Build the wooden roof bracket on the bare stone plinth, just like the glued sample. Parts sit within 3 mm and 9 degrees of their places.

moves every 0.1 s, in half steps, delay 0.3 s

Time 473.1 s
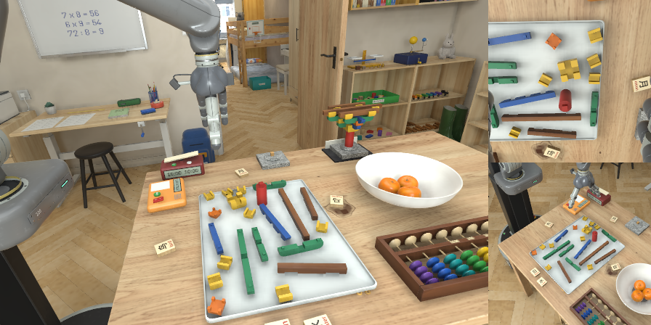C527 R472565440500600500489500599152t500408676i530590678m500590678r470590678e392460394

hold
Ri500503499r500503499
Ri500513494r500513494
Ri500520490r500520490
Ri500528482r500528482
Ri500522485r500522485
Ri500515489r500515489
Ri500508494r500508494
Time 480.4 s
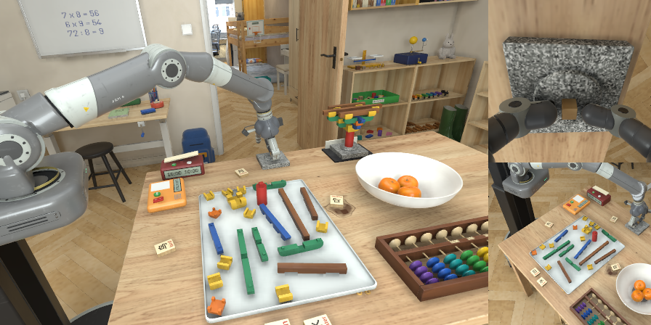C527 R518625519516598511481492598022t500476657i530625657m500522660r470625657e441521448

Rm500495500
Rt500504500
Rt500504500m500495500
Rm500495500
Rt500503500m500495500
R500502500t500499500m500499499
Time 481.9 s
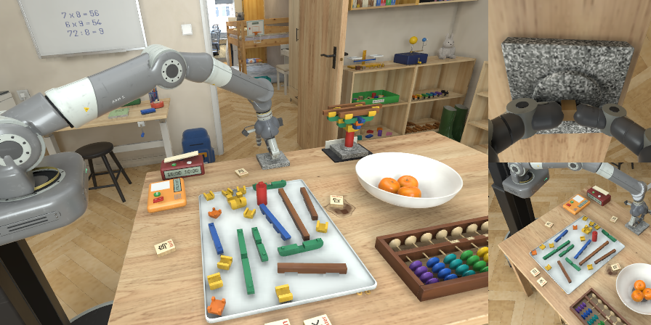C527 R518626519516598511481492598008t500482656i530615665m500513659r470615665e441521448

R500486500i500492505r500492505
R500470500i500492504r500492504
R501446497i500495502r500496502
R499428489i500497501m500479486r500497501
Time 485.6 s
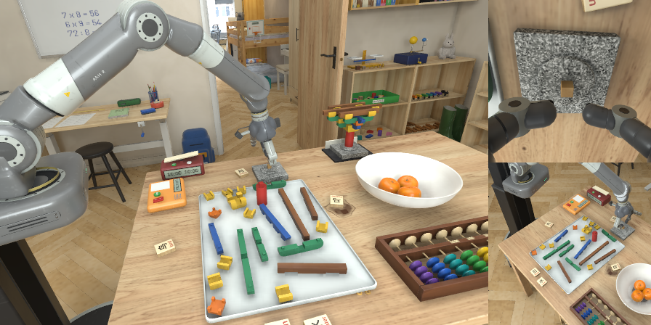C527 R513617492516598511479492597023t500476658i530624657m500522660r470624657e438495431

Rt500442516m500556516
Rt500448507m500551506
Rt500466498
Rt500483496m500514497
Rt500492497
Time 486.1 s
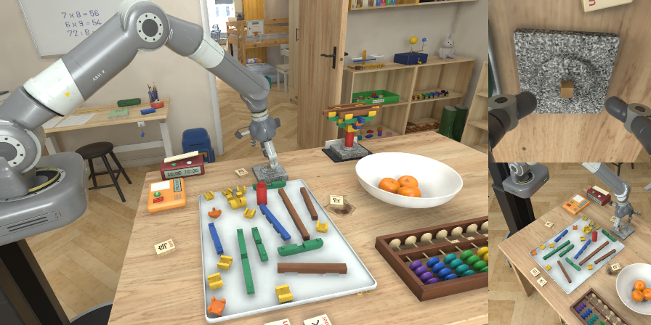C527 R513617492516598511479492597092t500444678i530624657m500559680r470624657e438495431

hold
R500498500
R500494500
R500488500
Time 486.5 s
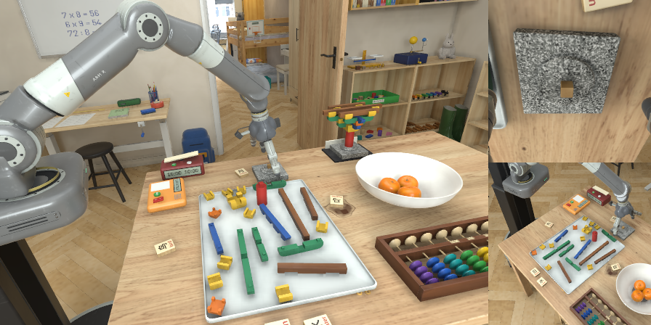C527 R513617492516598511479492597152t500410677i530624657m500590678r470624657e438495431

R500484500
R500482500
R500480500
R500476500
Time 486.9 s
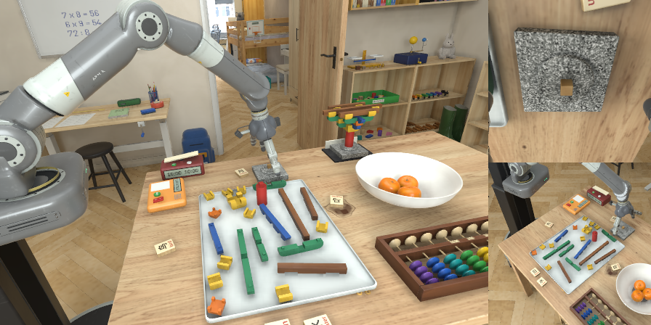C527 R513615492516598511479492597152t500407675i530624657m500590678r470624657e438494430

R500472500
R500468500
R499466498
R500464496
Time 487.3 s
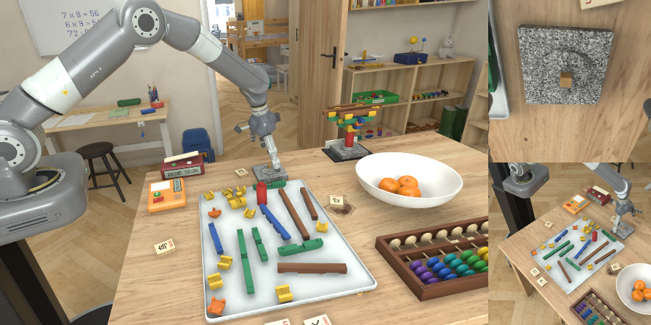C527 R513611492516598511479492597152t500407675i530624657m500590678r470624657e437492430

R499462489498500501500
R497466481499500503500t500509500m500492500
R495472473499500503500t500513500m500488500
R493478465497498504500t500512500m500488500
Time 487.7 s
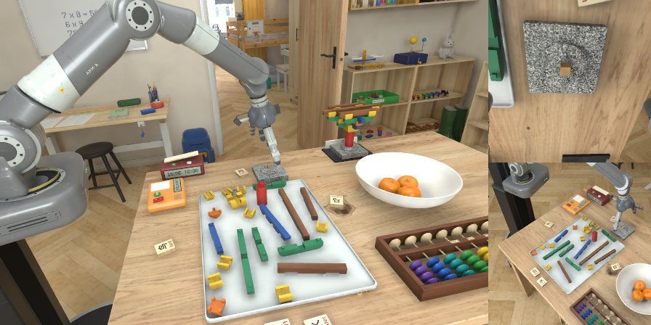C527 R513603492516598512479492597152t500407675i530624657m500590678r470624657e435488428

R492482464497498504500t500510500m500489500
R492488459497500504500t500508500m500489500
R493490458498498505500t500507500m500489500
R492492459498498505500t500506500m500489500
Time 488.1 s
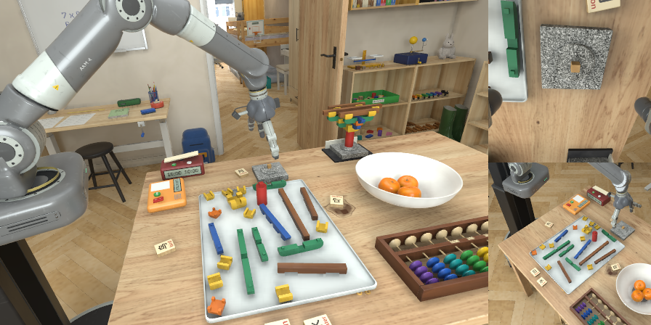C527 R511597486514598511478493597138t500418676i530624657m500579678r470624657e433484424

R492494459497498504500t500507500m500489500
R492496459496498505500t500507500m500489500
R492496459497498506500t500508500m500489500
R493496458498498505500t500508500m500489500
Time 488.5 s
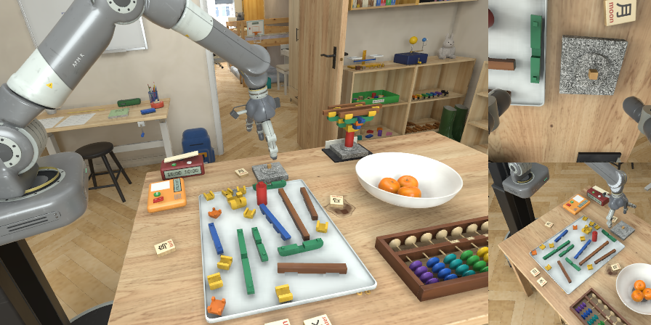C527 R509594477511599510477493597117t500426676i530624657m500566678r470624657e431480419

R493496458497498504500t500509500m500489500
R492498459496500505500t500509500m500488500
R492498459497500506500t500509500m500488500
R492498459498498505500t500509500m500488500
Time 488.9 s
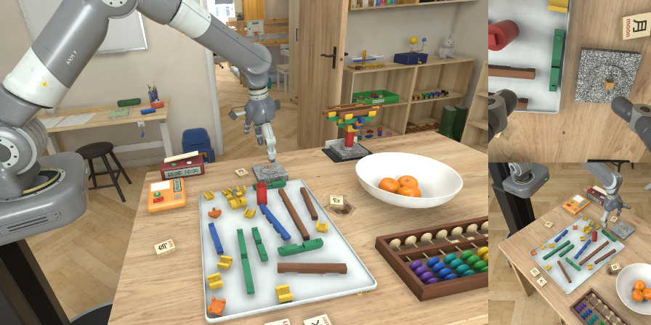C527 R508593468508599508476494597096t500434676i530624657m500553678r470624657e430477414

R493498461497498504500t500509500m500488500
R493498465497498504500t500509500m500494500
R494500467497498504500t500511500m500495500
R495498469t500511500
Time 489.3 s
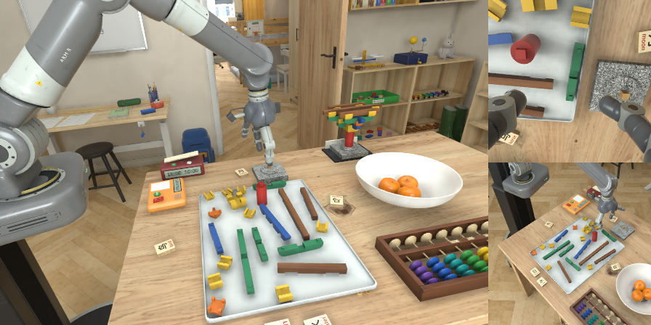C527 R506593458504600506475495597073t500443676i530624657m500540678r470624657e429475410

R496498471499500503500t500512500
R495502473497500504500
R496506475t500505499i500498502m500491498r500499501
R495506478499500503500t500504499i500501500m500500499r500500499
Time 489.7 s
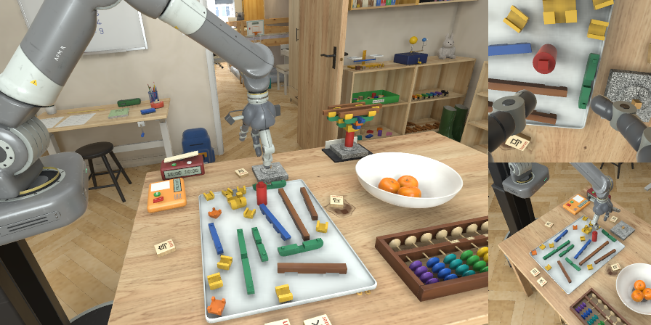C527 R504593451502600505474496596055t500454677i530624657m500532678r470624657e428473407

R496508480t500505499i500499500m500496499
R496510484i500501499m500504501r500502498
R497512490i500501499m500503501r500505496
R499512494498498501500t500501500i500503497r500505496
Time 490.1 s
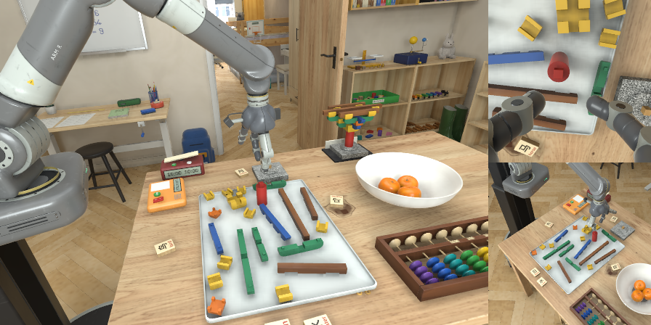C527 R503593445500600504474496596041t500463676i530624658m500527677r470624658e428473404

R500512496i500504496
R499510498
R499508498
R500504500
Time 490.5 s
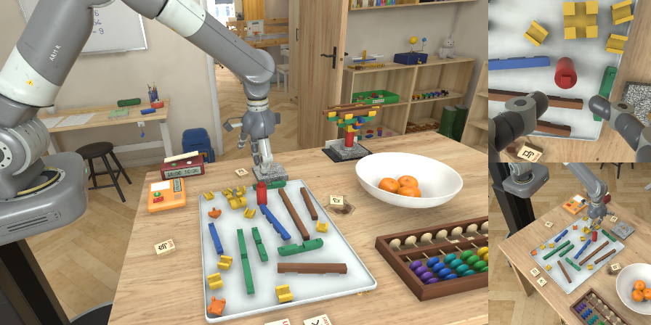C527 R502596443499600503473496596041t500466676i530622659m500531678r470624657e429473404

hold
hold
hold
R500518500502502499500
